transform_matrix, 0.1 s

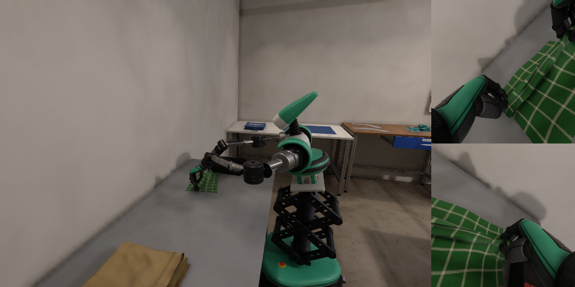R 651 73 54, 1 1 -100, 100 -8 1, 0, tips 15 48 121, 21 59 125, 4 57 124, -12 54 122, -28 56 109. L 624 293 56, 2 1 -100, -100 8 -2, 0, tips 18 -48 121, 21 -61 126, 4 -55 124, -13 -53 122, -27 -54 110. Base. Camera 23 1377 681, 38 -88 -29, -92 -40 -1
right matrix: 0.080 0.997 0.012 0.651 0.997 -0.080 0.009 0.073 0.010 0.011 -1.000 0.054; gripper: 0.000; thumb: 0.015 0.048 0.121; index: 0.021 0.059 0.125; middle: 0.004 0.057 0.124; ring: -0.012 0.054 0.122; little: -0.028 0.056 0.109
left matrix: -0.075 -0.997 0.016 0.624 -0.997 0.075 0.006 0.293 -0.007 -0.016 -1.000 0.056; gripper: 0.000; thumb: 0.018 -0.048 0.121; index: 0.021 -0.061 0.126; middle: 0.004 -0.055 0.124; ring: -0.013 -0.053 0.122; little: -0.027 -0.054 0.110
base: 0.000 0.000 0.000

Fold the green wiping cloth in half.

right matrix: 0.054 0.999 0.003 0.650 0.999 -0.054 0.004 0.073 0.004 0.003 -1.000 0.066; thumb: 0.019 0.069 0.109; index: 0.020 0.042 0.118; middle: 0.004 0.051 0.121; little: -0.028 0.055 0.109
left matrix: -0.044 -0.999 0.015 0.622 -0.999 0.044 0.006 0.294 -0.006 -0.014 -1.000 0.068; thumb: 0.019 -0.069 0.109; index: 0.020 -0.041 0.118; middle: 0.005 -0.049 0.121; ring: -0.013 -0.052 0.122
